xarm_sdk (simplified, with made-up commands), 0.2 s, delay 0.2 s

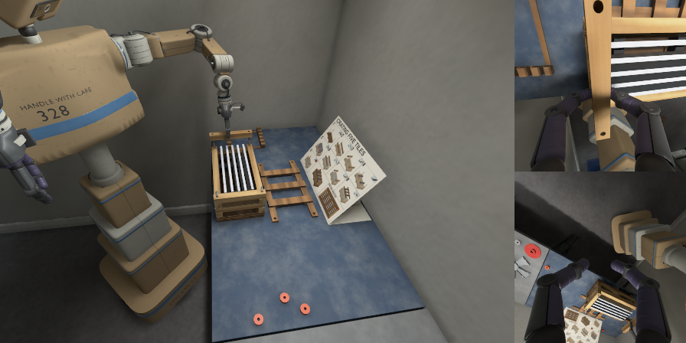R 389 -202 450, 0 0 -100, -97 23 0, 33, tips 0 -25 146, 0 24 146. L 276 472 192, 14 -11 -98, 72 -67 17, 20, tips 0 18 145, 0 -18 145. Base. Camera 945 -206 821, -43 60 -68, 80 60 2
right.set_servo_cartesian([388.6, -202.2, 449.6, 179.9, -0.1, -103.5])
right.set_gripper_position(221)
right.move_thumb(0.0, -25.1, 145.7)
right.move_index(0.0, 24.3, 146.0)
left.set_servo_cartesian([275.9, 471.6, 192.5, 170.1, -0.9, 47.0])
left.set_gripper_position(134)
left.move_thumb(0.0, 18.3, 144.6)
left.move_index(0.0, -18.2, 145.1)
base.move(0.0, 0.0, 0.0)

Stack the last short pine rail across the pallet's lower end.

right.set_servo_cartesian([388.7, -202.3, 449.6, 179.9, -0.1, -103.5])
right.set_gripper_position(219)
right.move_thumb(0.0, -25.6, 146.1)
right.move_index(0.0, 24.4, 145.9)
left.set_servo_cartesian([275.8, 471.8, 181.4, 170.1, -0.9, 47.0])
left.set_gripper_position(37)
left.move_thumb(0.0, -5.4, 133.4)
left.move_index(0.0, 17.9, 125.1)
base.move(-0.1, -0.1, 0.0)
